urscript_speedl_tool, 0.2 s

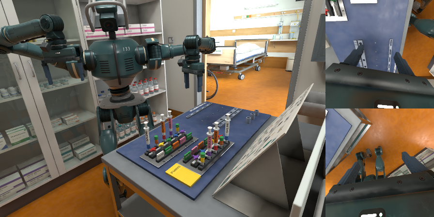R -403 153 770, 0 100 0, -97 0 -24, 110. L 130 262 904, 0 100 0, -53 1 85, 80. Base. Camera 465, -3 37 93, 100 7 0

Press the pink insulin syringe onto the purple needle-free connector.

halt
